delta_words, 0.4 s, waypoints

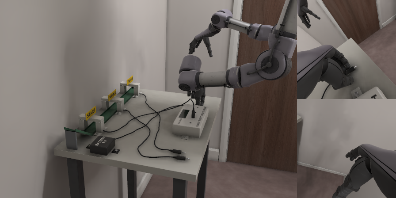R 278 422 1715, 0 100 0, -81 0 58, 96, tips 15 -12 123, 26 105 124, 5 106 125, -16 106 122, -40 102 103. L 216 541 1284, 4 100 -2, -33 0 -94, 23, tips 15 -28 124, 22 -66 125, 5 -66 125, -11 -40 66, -27 -37 59. Base. Camera 556, 0 37 93, 100 0 0

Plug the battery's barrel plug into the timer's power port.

R right 0 L right 1 down 2 away 2 close 9t500495500i500504500m500505501r500500500l500500500
